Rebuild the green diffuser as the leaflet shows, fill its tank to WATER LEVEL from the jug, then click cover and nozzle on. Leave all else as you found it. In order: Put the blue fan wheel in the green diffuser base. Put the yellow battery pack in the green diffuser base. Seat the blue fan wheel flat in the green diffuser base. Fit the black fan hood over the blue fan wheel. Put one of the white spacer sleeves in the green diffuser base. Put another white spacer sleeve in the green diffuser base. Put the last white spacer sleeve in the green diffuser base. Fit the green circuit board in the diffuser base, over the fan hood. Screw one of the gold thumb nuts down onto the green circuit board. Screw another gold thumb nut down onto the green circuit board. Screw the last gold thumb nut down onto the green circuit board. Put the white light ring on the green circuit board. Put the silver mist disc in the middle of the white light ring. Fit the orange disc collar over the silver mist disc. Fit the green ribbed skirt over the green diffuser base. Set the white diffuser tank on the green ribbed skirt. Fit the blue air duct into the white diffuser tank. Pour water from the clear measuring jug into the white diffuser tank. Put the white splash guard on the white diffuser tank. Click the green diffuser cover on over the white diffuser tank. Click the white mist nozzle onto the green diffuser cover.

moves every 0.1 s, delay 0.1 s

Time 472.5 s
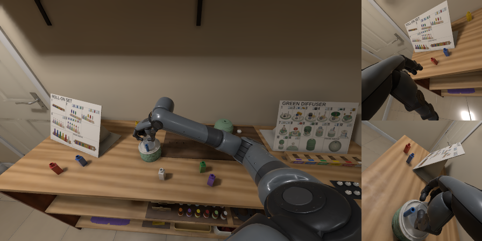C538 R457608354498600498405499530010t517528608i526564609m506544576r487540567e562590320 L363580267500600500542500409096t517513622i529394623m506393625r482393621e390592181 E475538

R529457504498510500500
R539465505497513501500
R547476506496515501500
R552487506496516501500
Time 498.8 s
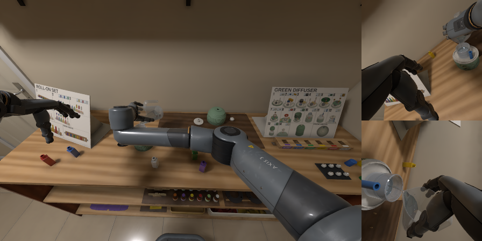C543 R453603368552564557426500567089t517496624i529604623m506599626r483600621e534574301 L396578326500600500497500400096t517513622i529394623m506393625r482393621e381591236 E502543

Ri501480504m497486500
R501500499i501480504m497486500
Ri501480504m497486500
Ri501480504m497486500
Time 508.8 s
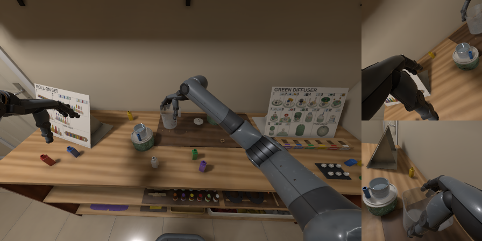C543 R486605377471593477437499578088t516497624i529604623m506599626r483600621e565583300 L396578326500600500497500400096t517513622i529394623m506393625r482393621e380590237 E502543

R547500489499508500500i503481503m496486500
R548500488499508499500i504482504m496486500
R548499486500508499500i504483504m496486500
R548499485500507500500i504482504m496486500
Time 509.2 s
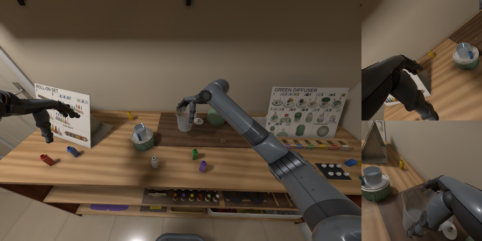C543 R510605371469593482449499586088t516497624i529604623m506599626r483600621e586591288 L396578326500600500497500400096t517513622i529394623m506393625r482393621e381591237 E502543

R547499484499507500500i503480504m496486500
R546499483499507499500i503480504m496486500
R546499482500507499500t502527502i503480503m496486500
R546499481500507500500i503480503m496486500
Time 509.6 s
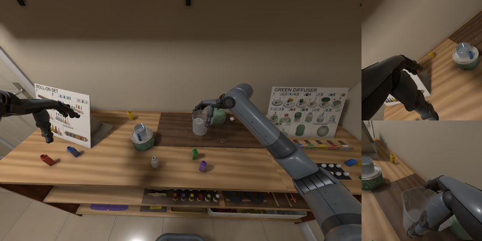C543 R528605365467593485458500591088t516497624i529604623m506599626r483600621e596593279 L396578326500600500497500400096t517513622i529394623m506393625r482393621e381591237 E502543

R545499479499507500500i503480503m496486500
R545499477499506500500i504482504m496486500
R544500477500506499500i504482504m496486500
R542500476500507499500i504482504m496486500
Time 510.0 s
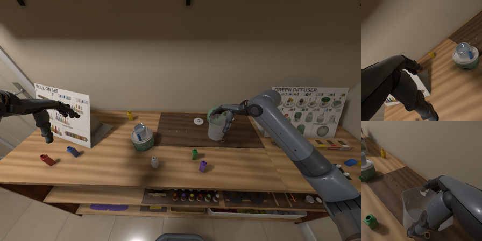C543 R548605356465593489467499595088t517497624i529603623m506599626r483600621e607594263 L396578326500600500497500400096t517513622i529394623m506393625r482393621e380591237 E502543

R542499474499507500500i503480504m495486500
R542499473499506500500i503480504m495486500
R541499472499506500500i503480504m495486500
R540500471499506500500i503480504m495486500
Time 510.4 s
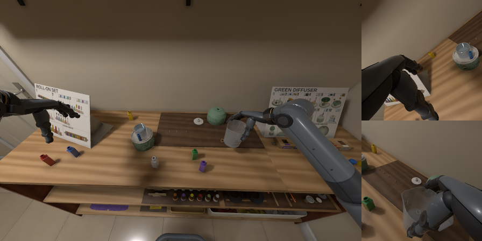C543 R569605343464593493479499598088t517497624i529604623m506599626r483600621e616593241 L396578326500600500497500400096t517513622i529394623m506393625r482393621e381591237 E502543

R539501470500507499500i503480504m495486500
R538501469500507499500i503480504m495486500
R537504468499507500500i503480504m495486500
R537508467499508500500i503479504m495486500
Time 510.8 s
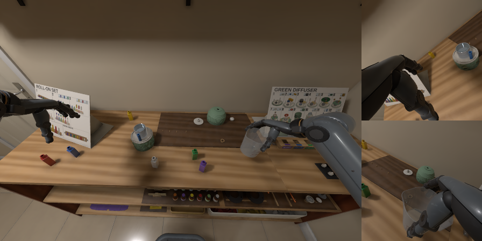C543 R584606331464593496488499599088t517497624i529604623m506599626r483600621e617593227 L396578326500600500497500400096t517513622i529394623m506393625r482393621e381591237 E502543

R534515468500508500500i503479504m495486500
R531521470500508500500i503479504m495486500
R524526476499506500500i503480504m495486500
R516529485499504499500i503480504m495486500
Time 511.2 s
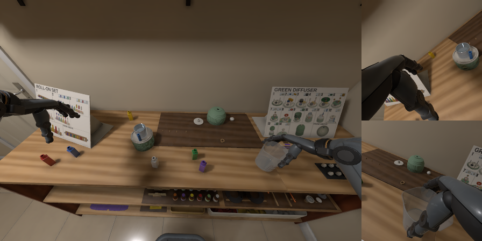C543 R599615317463593501501499600088t517497624i529604623m506599626r483600621e609597206 L396578326500600500497500400096t517513622i529394623m506393625r482393621e380591237 E502543

R509527492499503499500i503480504m495486500
R504521496i503479504m495486500
R501512499t503527503i503479504m495486500
R500504500i503479504m495486500
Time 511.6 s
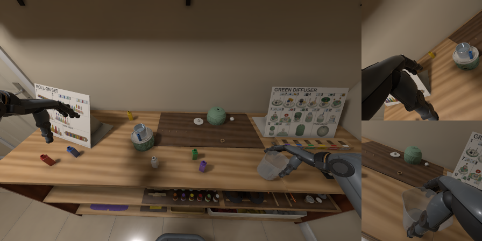C543 R602624314464593501503500600088t517497624i529604623m506599626r483600621e607598202 L396578326500600500497500400096t517513622i529394623m506393625r482393621e381590237 E502543

Ri503480504m495487500
Rt502528503i504480504m495487500
Ri504480504m495487500
R500501499i504480504m495487500
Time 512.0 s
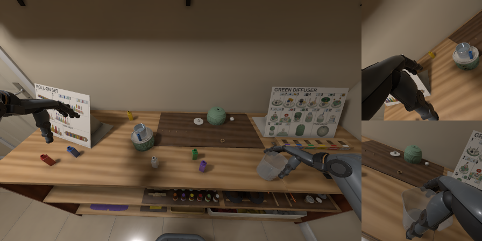C543 R601625314464593501503500600091t517494624i529604623m506599626r483600621e606598203 L396578326500600500497500400096t517513622i529394623m506393625r482393621e381590237 E502543

R500503499i504480504m495487500
R500504500i504480504m495487500
R500504500i504480504m495487500
R500503500i504480504m495487500
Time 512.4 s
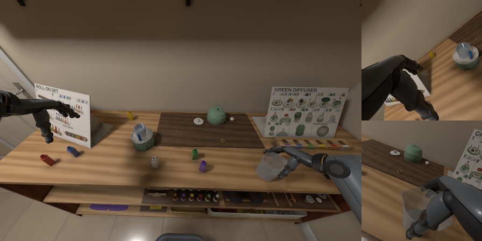C543 R601626314464593501503500600091t517494624i529604623m506599626r483600621e606599202 L396578326500600500497500400096t517513622i529394623m506393625r482393621e381590237 E502543

R500503500i504480504m495487500
R500502500i504480504m495487500
Ri504480504m495487500
Ri504480504m495487500
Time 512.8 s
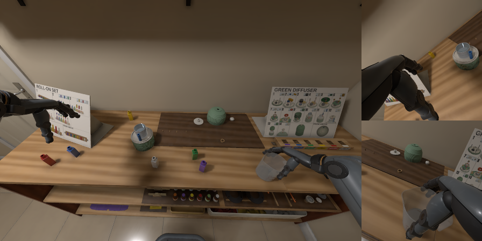C543 R602627315464593501503500600091t518494624i529604623m506599626r483600621e606599202 L396578326500600500497500400096t517513622i529394623m506393625r482393621e381591237 E502543

Ri504480504m495487500
Rt501524503i503482503m496488500
Rt500510502i502493502m498495500
Rt500499500i500501500m500501500
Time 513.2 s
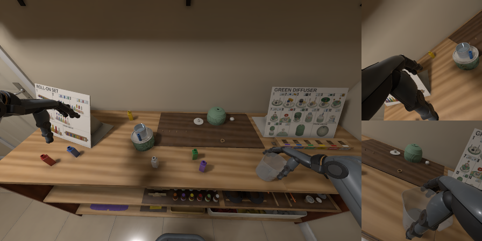C543 R602627314464593501503500600091t517493624i529603623m506599626r483600621e606599202 L396578326500600500497500400096t517513622i529394623m506393625r482393621e381591237 E502543

Ri500502500r500501500
Rt501500500i500501500m500502500r500503500
Rt500501500i500500501m500502500r500503500
Rt500499500i500501500m500505500r499506500
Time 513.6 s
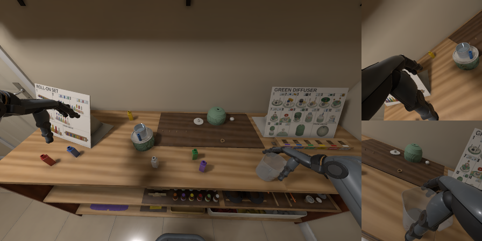C543 R602627314464593501503500600096t518490623i529608622m506601626r482602621e606599202 L396578326500600500497500400096t517513622i529394623m506393625r482393621e381591237 E502543

Rt499490496i501506497m500511496r499510497
Rt499486492i501509494m500514493r499512495
Rt499486492m500510495
R500500500t500495496i500503498m500505497
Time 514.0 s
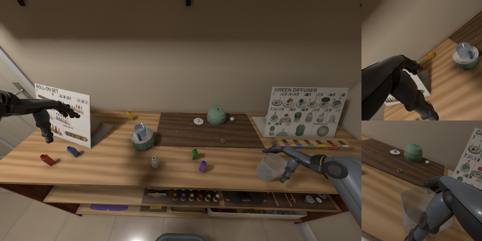C543 R601627314464593501503500600096t517480618i530615618m506613621r481613618e606599202 L396578326500600500497500400096t517513622i529394623m506393625r482393621e381591237 E502543

Rt500499499i500499500
Rt500499500i500498501
R500494500
R500487500
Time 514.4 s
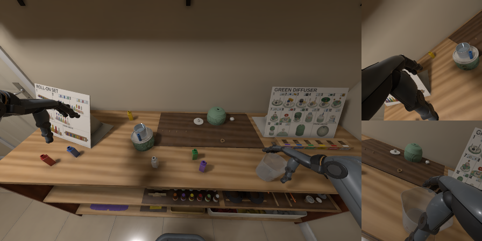C543 R601627314464593501503500600096t517478617i530616618m506616620r481616616e606599202 L396578326500600500497500400096t517513622i529394623m506393625r482393621e381590237 E502543

R500479500
R500472500
R500469500
R499469500
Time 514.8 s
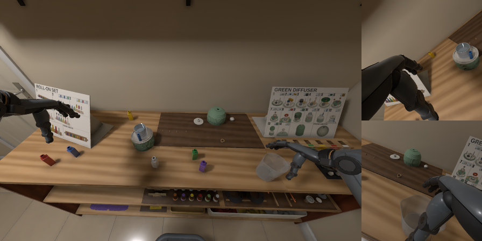C543 R602617314464593501503500600096t517478617i530616618m506616619r481616616e608597203 L396578326500600500497500400096t517513622i529394623m506393625r482393621e381591237 E502543

R500480500
R500493500
hold
hold
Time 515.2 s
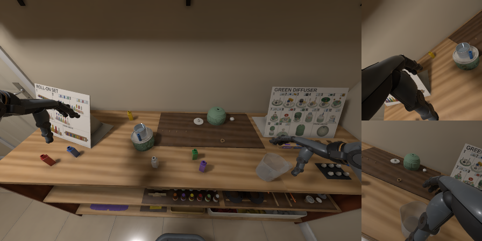C543 R601610314464593501503500600096t517478617i530616618m506616619r481616616e610595205 L396578326500600500497500400096t517513622i529394623m506393625r482393621e381590237 E502543

hold
hold
Ri500499501
Rt500502501i500498502m500499500r500495501
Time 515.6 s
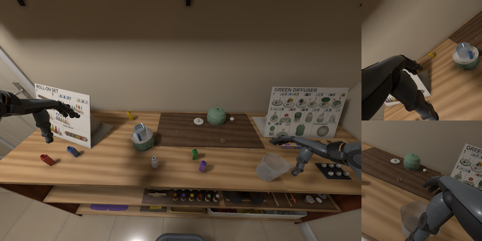C543 R601610314464593501503500600096t517478617i530615618m506616619r481616616e610595205 L396578326500600500497500400096t517513622i529394623m506393625r482393621e381590237 E502543

Rt500505503i499495504m500497502r503470503
Rt500509505i499492505m500494504r506434482
Rt500509505i499492504m500492505r505433456
Rt500505502r503459450
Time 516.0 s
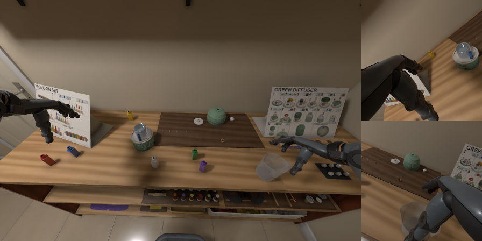C543 R601610314464593501503500600096t517485621i529608623m506610623r487551600e610595205 L396578326500600500497500400096t517513622i529394623m506393625r482393621e381590237 E502543

Rt500502501
hold
Rr500500497
hold
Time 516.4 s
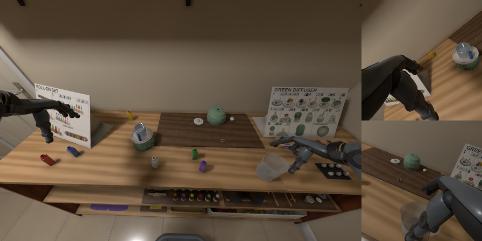C543 R601610314464593501503500600096t517487622i529606623m506607625r487540568e610595205 L396578326500600500497500400096t517513622i529394623m506393625r482393621e381590237 E502543

R496498503500499500500t500504501i500496501m500496500
R487494509500496499500t500509502i499491501m500490500
R476491516500492498500t500503501i500497501m500498500
R465493523500490497500t500515503i500493501m500492500r500500498
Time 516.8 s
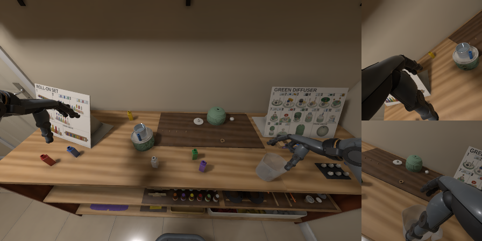C543 R597608317465594500499500600091t517493623i528599625m506600625r487540567e611595207 L396578326500600500497500400096t517513622i529394623m506393625r482393621e380591237 E502543

R458496528500488497500t500505500i500496500m500497500r500500499
R455497529501488497500i500496500m500496500
R455498528501489497500t500498500i500501500m500498500
R454499526501489497500t500515501i500493501m500490500r500500499
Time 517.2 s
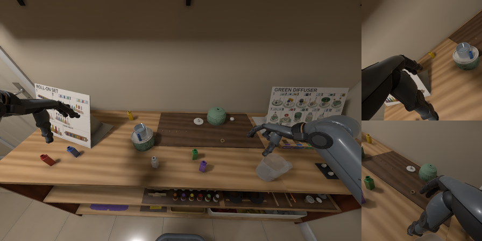C543 R579606329470595494481501598080t517499624i528595625m506597625r487540566e617591223 L396578326500600500497500400096t517513622i529394623m506393625r482393621e381590237 E502543

R453500526502489497500t500501500i500501500m500500499r500500501
R452500525502489498500t500510500i500496500m500497500r500500499
R452500524502489498500t500491498i500503499m500504500r500500501
R450500522502490498500
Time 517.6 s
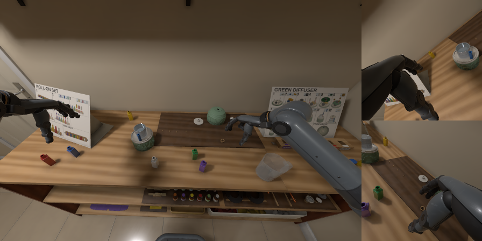C543 R558606340476597490464501593070t517506625i528593626m506593625r487540566e618589243 L396578326500600500497500400096t517513622i529394623m506393625r482393621e381590237 E502543

R450500520502490498500
R449500519502490498500
R448500518502490498500
R447499516502489498500
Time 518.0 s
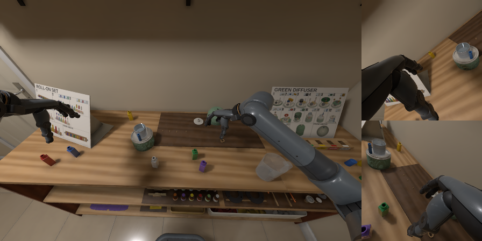C543 R533607350483598488448501585080t517499624i528595625m506595625r487540567e608590268 L396578326500600500497500400096t517513622i529394623m506393625r482393621e381590237 E502543

R448499515503489498500
R447500513503489498500
R446500511503489498500
R446500510503488498500
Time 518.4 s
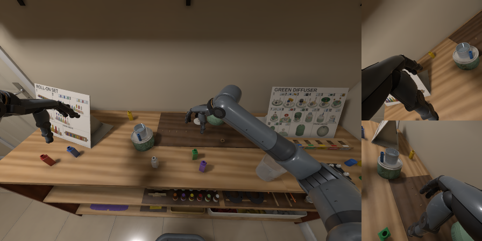C543 R513607355488599489436501577080t517498623i528595625m506595625r487540567e598590280 L396578326500600500497500400096t517513622i529394623m506393625r482393621e381590237 E502543

R446500509503488499500
R445500508503488499500
R445500507503488498500
R445499506504487498500
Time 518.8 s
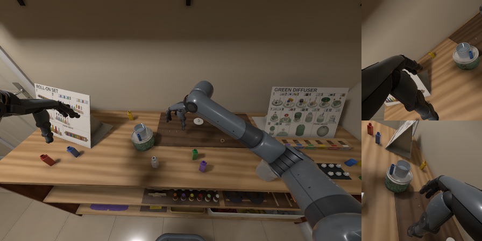C543 R490607359493599491423501564080t517498623i528595625m506595625r487540567e581587293 L396578326500600500497500400096t517513622i529394623m506393625r482393621e381590237 E502543

R445499505504487499500
R445500504504486499500
R445500503504486499500
R446500503504486499500
